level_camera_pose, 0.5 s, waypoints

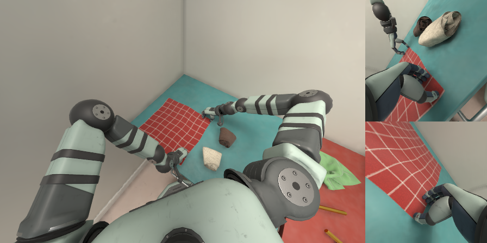R 162 676 442, 0 100 1, -81 -1 59, 38, tips 12 14 104, 18 64 106, 3 65 105, -10 65 102. L -5 678 179, -2 100 0, -64 -1 -77, 38, tips 13 -14 104, 18 -64 105, 3 -65 105, -10 -66 102. Base. Head -20 58. Camera 1491, 0 85 53, 100 0 0
R540669360500600501419499559038t500500500i500500500m500500500r500500500 L499669295498600500436499423038t500500500i500500500m500500500r500500500 B500500500 E500500

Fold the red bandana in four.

R540671360500600501419499559038t500501500 L499670295498600500436499423038i500499500
